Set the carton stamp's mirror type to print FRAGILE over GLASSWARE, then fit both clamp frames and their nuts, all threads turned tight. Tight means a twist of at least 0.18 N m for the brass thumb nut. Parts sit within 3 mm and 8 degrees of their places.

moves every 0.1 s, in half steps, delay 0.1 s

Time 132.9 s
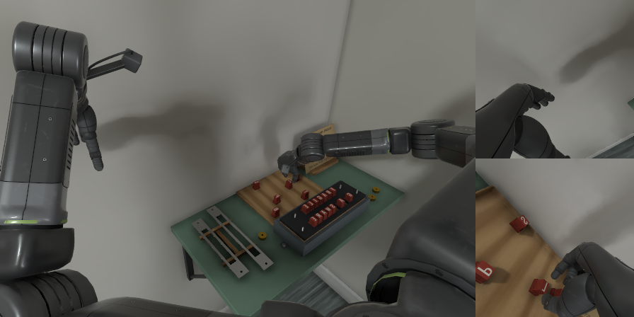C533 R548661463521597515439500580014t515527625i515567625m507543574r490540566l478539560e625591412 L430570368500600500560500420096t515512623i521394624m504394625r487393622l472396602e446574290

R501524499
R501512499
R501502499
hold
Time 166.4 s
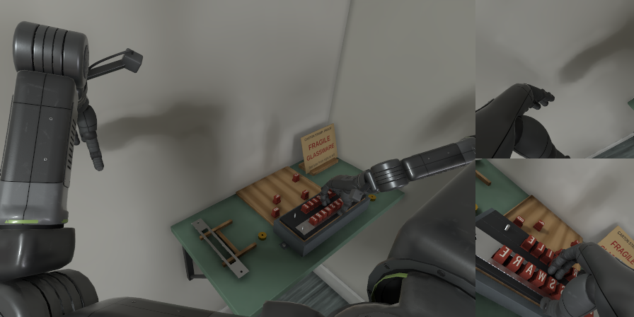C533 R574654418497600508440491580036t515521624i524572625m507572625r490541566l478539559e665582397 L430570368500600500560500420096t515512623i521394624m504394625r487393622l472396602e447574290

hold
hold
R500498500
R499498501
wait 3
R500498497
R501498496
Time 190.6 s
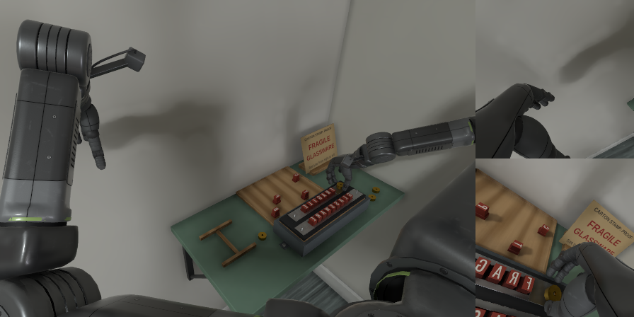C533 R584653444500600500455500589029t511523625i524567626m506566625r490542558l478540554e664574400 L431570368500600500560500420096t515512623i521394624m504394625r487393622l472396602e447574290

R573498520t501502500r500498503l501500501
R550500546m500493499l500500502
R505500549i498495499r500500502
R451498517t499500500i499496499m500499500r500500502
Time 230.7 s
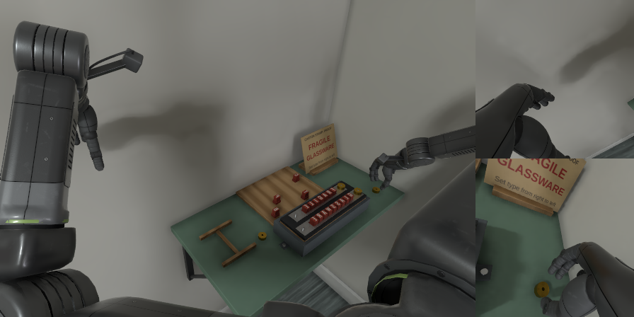C533 R628663458500600500486500599035t515522624i524572625m506572626r490540566l479539560e676566390 L430570368500600500560500420096t515512623i521394624m504394625r487393622l472396602e446574290

R500530497
R500528497
R500518497
hold
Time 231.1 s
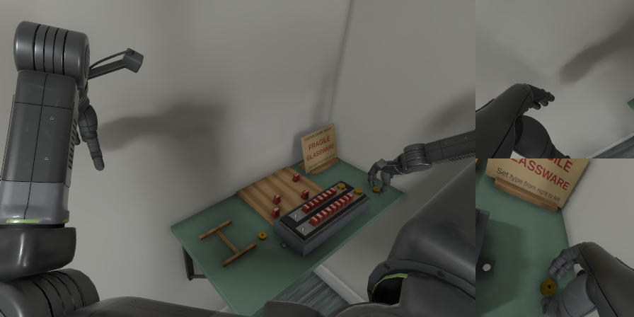C533 R628669458500600500486500599035t515522624i524572625m506572626r490540566l479539560e675570390 L430570368500600500560500420096t515512623i521394624m504394625r487393622l472396602e447574290

R499498499
hold
Rm500500499
R499498499500498500500
Rt500503501i500497501m500495500
Rt500504500i500496500m500496500
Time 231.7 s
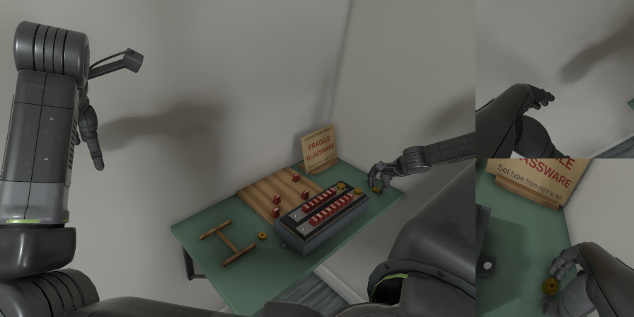C533 R628670458500600500486500599035t515522624i524572625m506572625r490540566l479539560e674571391 L430570368500600500560500420096t515512623i521394624m504394625r487393622l472396602e447574290

Ri500495500m500496500
Rt500505500i500494500m500495500
Ri500495500
Ri500495500m500496500
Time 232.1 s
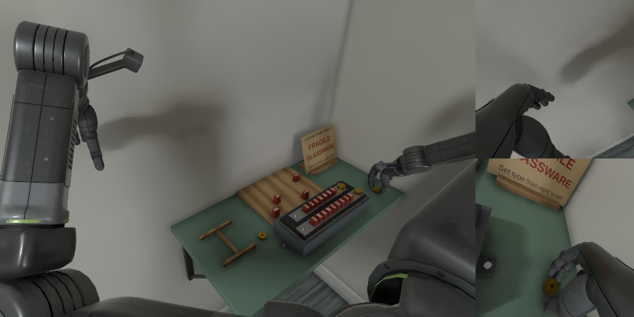C533 R628670458500600500485500599027t515525624i524567625m506567625r490540566l479539560e674571391 L430570368500600500560500420096t515512623i521394624m504394625r487393622l472396602e447574290

Rt500504500i500494500m500495500
Rt500505500i500495500m500495500
Rt500502500i500499500m500499500
Rt501509497i499497498m500498498r500500499l500500499
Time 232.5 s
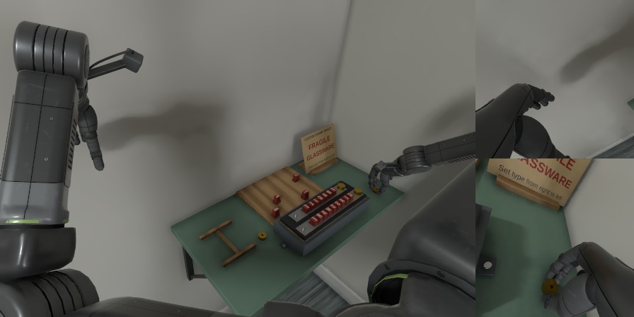C533 R628670458500600500485500599019t515527625i524561626m506562626r490540566l479539560e674571391 L430570368500600500560500420096t515512623i521394624m504394625r487393622l472396602e447574290

Rt501515495i499494497m500495496r500500497l500500497
Rt502518494i499492497m500492496
Rt501512497i499494498m500494498r500500497l501500497
R499492499t501510497r500500497l501501498
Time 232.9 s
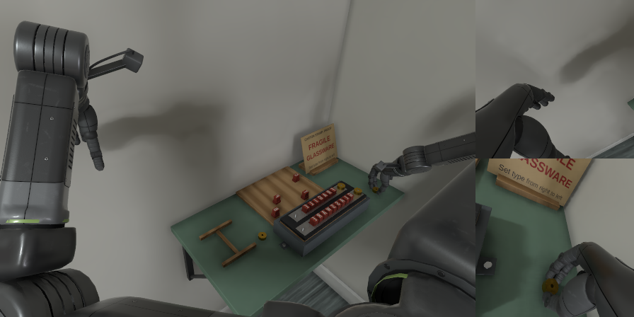C533 R628670458500600500485500599017t515530624i524561625m506563625r490540563l479539557e674571391 L430570368500600500560500420096t515512623i521394624m504394625r487393622l472396602e447574290

R499480499l501501498
R496462496r500500497l500500498
R487436490500498500500t501511497r500500497l500500498
R468412481500494500500
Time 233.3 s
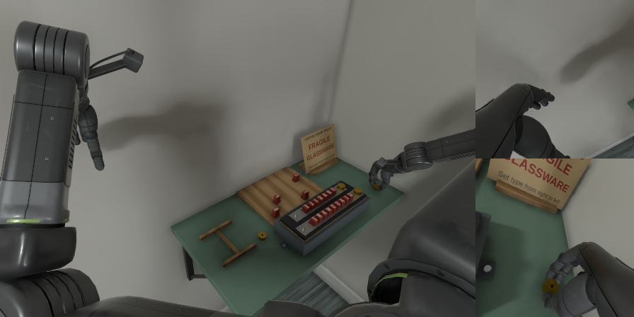C533 R627665458500600500485500599018t515529624i524561625m506563625r490540560l479540554e675569390 L430570368500600500560500420096t515512623i521394624m504394625r487393622l472396602e447574290

R441398466500486500500i499495499r500501497l500501498
R418394455500482500500t501512497l500501498
R407398447499478499500t501514496i499494498m499493497
R400406443499476499500t501515496i499492498r500501499l500501499
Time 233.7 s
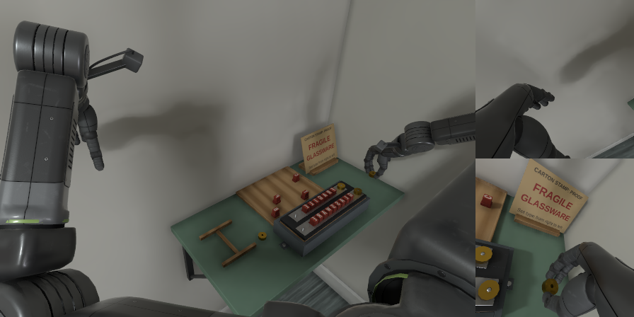C533 R614644450500600500476500597018t515529624i524561625m506563625r490541557l478541552e678559387 L430570368500600500560500420096t515512623i521394624m504394625r487393622l472396602e447574290

R397426440500476500500t501516496m500492497
R396448441499476501500m500492497r499501499
R397474443499476501500i498492497r499501499
R397490443500476500500
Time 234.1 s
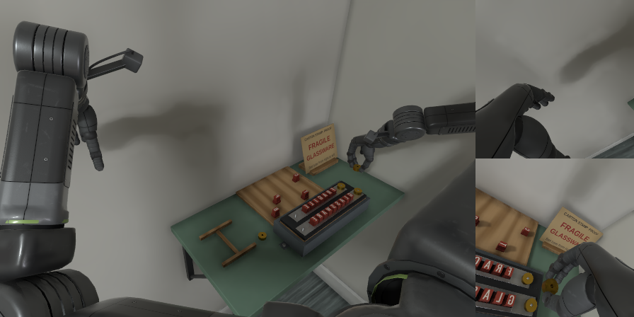C533 R592631438500600500459500591017t515530624i524561626m506563625r490542556l478542551e676562389 L430570368500600500560500420096t515512623i521394624m504394625r487393622l472396602e447574290

R398498444500478500500e450572541
R397498440499476501500t501514496i499493498m500493497r500501499
R398498441500476500500t501511497i500495498m500495498
R398506441500476500500
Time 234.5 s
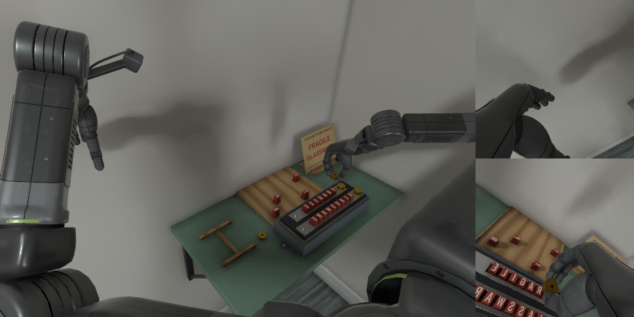C533 R571630426500600500444500583017t515529624i524561625m506563625r490543556l478542551e666577398 L430570368500600500560500420096t515512623i521394624m504394625r487393622l472396602e447574290

R400518443501478501500
R406538445500478500500
R418558452499482501500
R440562464500486503500t501512497m500494498e448546500
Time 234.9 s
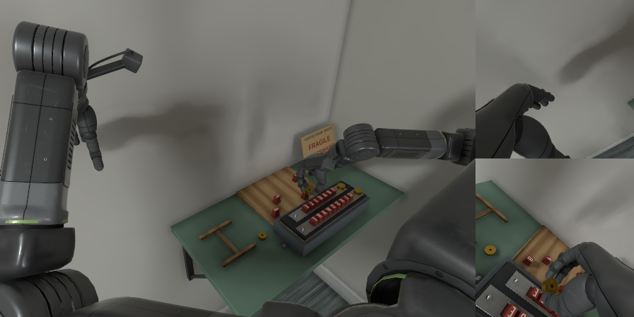C533 R550636415501600500431501572018t515529624i524561625m506563625r490543556l478542551e648593404 L430570368500600500560500420096t515512623i521394624m504394625r487393622l472396602e447574290

R467550477501492501500t501514496i498494498m500493497
R487530490501496501500t501515495i498493498m500492497
R499514496t501516495
Rt501511497i499494499m499494498
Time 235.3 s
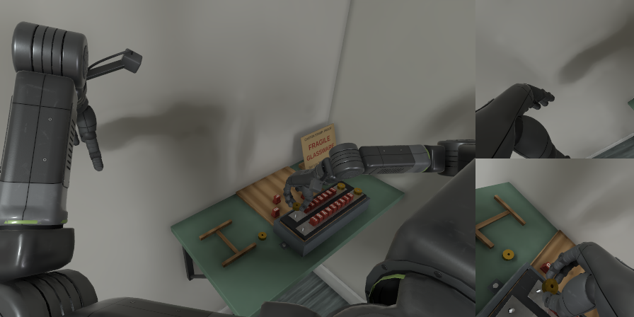C533 R543646411500600500427500568017t515530624i524561625m507563625r490543556l478542551e641600403 L430570368500600500560500420096t515512623i521394624m504394625r487393622l472396602e446574290

Rt500510497
Ri499494498
R501502499
R501514496501500501500
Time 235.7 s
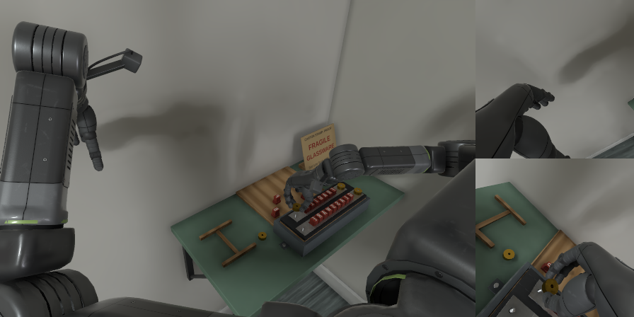C533 R543646411500600500427500568018t515529624i524561625m506563625r490543556l478542551e641601403 L430570368500600500560500420096t515512623i521394624m504394625r487393622l472396602e447574290

R500524494
R501522496
R501514499
R501510501501500501500
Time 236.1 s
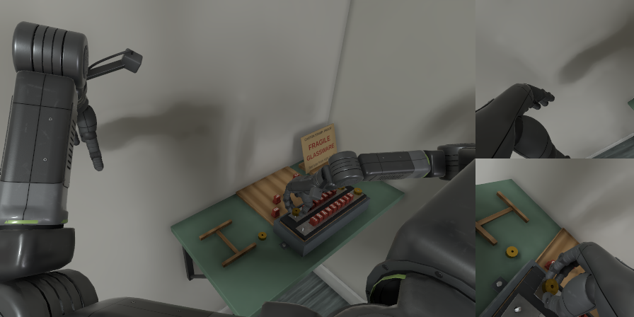C533 R543651410499600501427499568018t515529624i524561625m506563625r490543556l478542551e641602402 L430570368500600500560500420096t515512623i521394624m504394625r487393622l472396602e447574290

R501510499
R503508497
R501506499
hold
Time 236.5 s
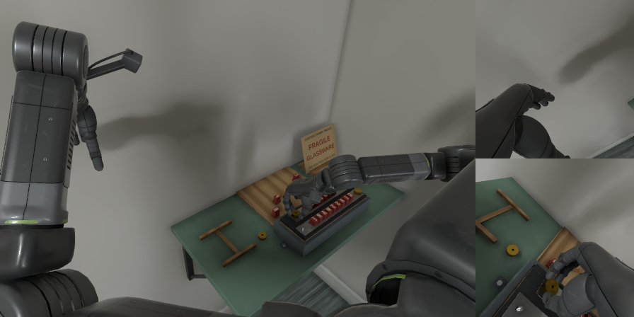C533 R543653410499600501427498568018t514529624i524561625m506563625r490543556l478542551e641603401 L430570368500600500560500420096t515512623i521394624m504394625r487393622l472396602e446574290

hold
Rt502512497
hold
R504498501t501507498i499497499m500496498
R513498512499500499500t500501500i500499500m500499500
R517498525497500497500t500499500i500501500m500501500
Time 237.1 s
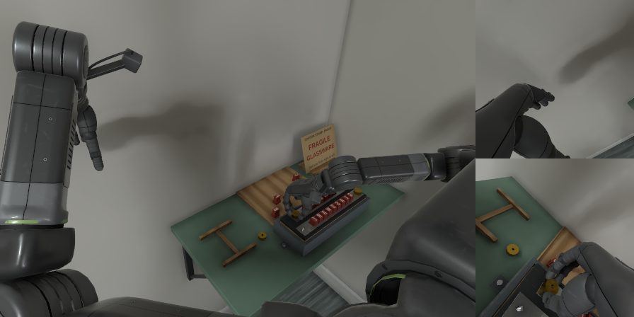C533 R543653411499600501427498568018t515529624i524561625m506563625r490543556l478542551e642603401 L430570368500600500560500420096t515512623i521394624m504394625r487393622l472396602e447574290

R511498535t499498500m500502500
R491498521t499499499i499500499m500504500
R459500477t499498500i500503500m500503500r500499501l500500501
R454498442
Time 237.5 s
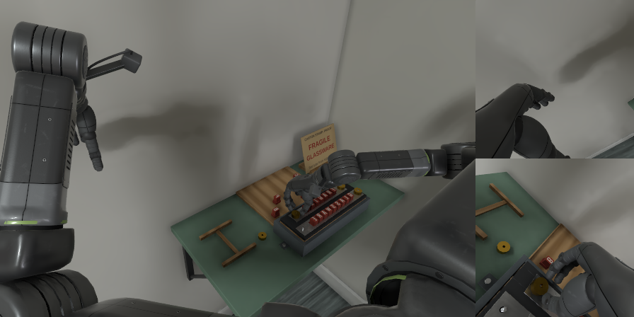C533 R544653416500600500427500568022t514526624i524562625m506565625r490543556l478542551e642602402 L430570368500600500560500420096t515512623i521394624m504394625r487393622l472396602e446574290

R487496435t505504500r500500501
R530496463t507508499
R561498514t502503500i500501500r500499504l501498503e559464499
R556500554
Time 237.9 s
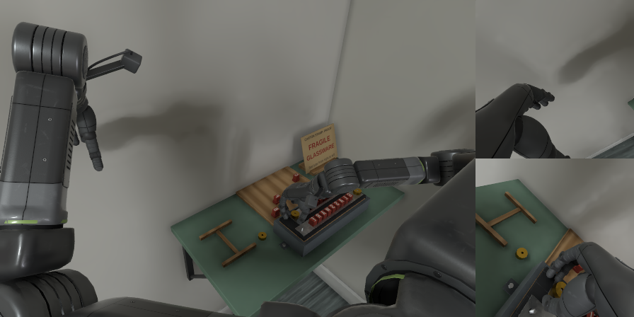C533 R542653406499600500427500568026t514526624i524565625m506569626r490542557l478542552e639606400 L430571368500600500560500420096t515512623i521394624m504394625r487393622l472396602e447574290

R518502562m499491498r500499504
R477502536i498493499m500495499l500500502
R443498481500500500500m500499500r500500502
R449498443i500499500r500500502l500500502
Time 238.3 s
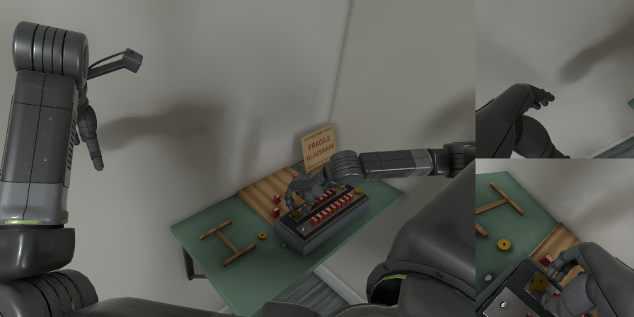C533 R545654415500600500427500568024t515527624i524566625m506566625r490541561l478540555e642601402 L430570368500600500560500420096t515512623i521394624m504394625r487393622l472396602e446574290

R486496434i500501500r500500502
R529496464t508508499i500501500
R561498517t502502500r500500502l501500502
R556500554m500498499e554456505
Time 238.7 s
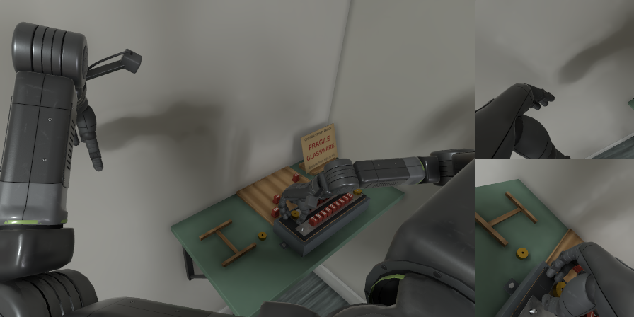C533 R541653406500600500427500568026t515527624i524566625m506569626r490541563l478540557e639606400 L430571368500600500560500420096t515512623i521394624m504394625r487393622l472396602e447574290

R521502562m499491497r500499501
R477502536t499500500r500499501
R442498483m500499500
R449498446
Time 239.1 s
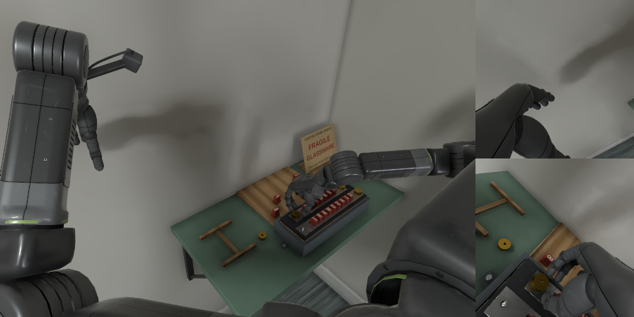C533 R545654415500600500427500568024t516527624i524567625m506566625r490540565l479540559e642601402 L430570368500600500560500420096t515512623i521394624m504394625r487393622l472396602e446574290

R486496434t505503500m500501501
R529496461t509508499
R560498516t503503500l500499501
R556500554t500501500m500498499
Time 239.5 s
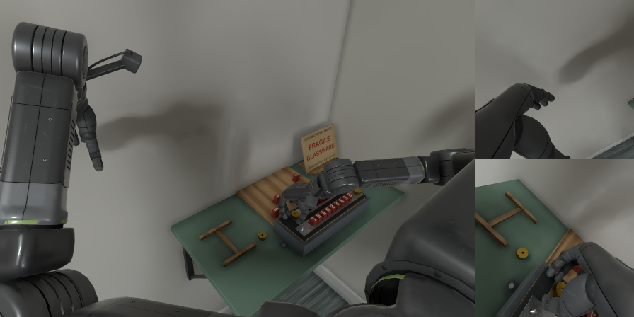C533 R541653406500600500427500568026t515527624i524567625m506569626r490540565l479540559e639605401 L430571368500600500560500420096t515512623i521394624m504394625r487393622l472396602e447574290

R521502562m499491497
R477502536i498494499e471500513
R443498481m500499500
R449498446r500500501
